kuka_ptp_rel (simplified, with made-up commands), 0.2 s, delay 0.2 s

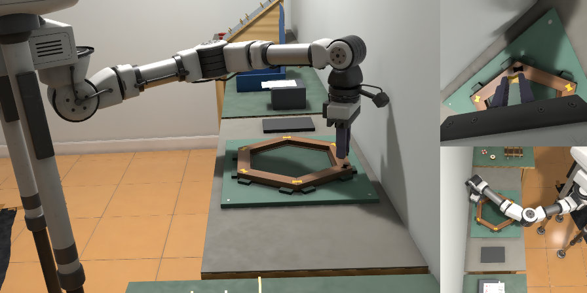R joints 7 96 85 69 86 96 165, 708 -417 886, 0 0 -100, -88 -48 0, 20. Torso joints 549. Camera -61 -1130 1327, 49 79 -38, 83 -55 -7

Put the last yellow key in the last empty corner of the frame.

PTP_REL {A1 -0.08, A2 -0.02, A3 0.07, A4 0.47, A5 0.27, A6 -0.32, A7 0.21}
GRIP(10.0)
